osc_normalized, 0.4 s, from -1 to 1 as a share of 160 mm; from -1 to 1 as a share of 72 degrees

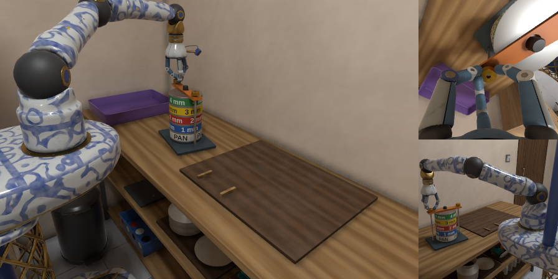R 632 202 249, 1 0 -100, -100 -8 -1, 24, tips 0 -21 146, 19 10 146, -13 -14 136. Base. Camera -156 -725 553, 66 61 -43, 69 -72 3

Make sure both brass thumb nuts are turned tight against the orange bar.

[-0.002, 0.000, 0.106, 0.000, -0.001, 0.009, 0.16, 0.000, -0.123, 0.006, 0.067, 0.042, 0.001, -0.136, 0.172, 0.051, 0.000, 0.000, 0.000]
